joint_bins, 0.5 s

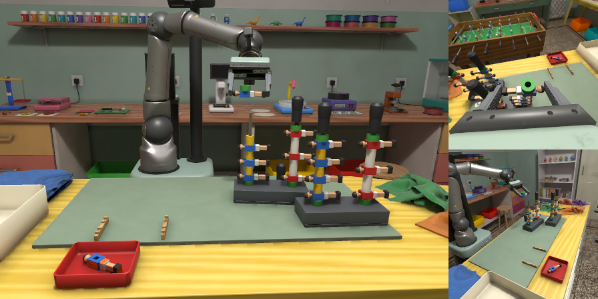R joints -27 1 29 105 -58 59 -92, 447 305 303, 81 -10 -58, -13 -99 0, 88. Torso joints 322. Base. Camera 1364 186 393, -96 6 -27, 6 100 1

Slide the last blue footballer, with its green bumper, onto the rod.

129 145 125 121 117 121 133 180 128 128 128 128
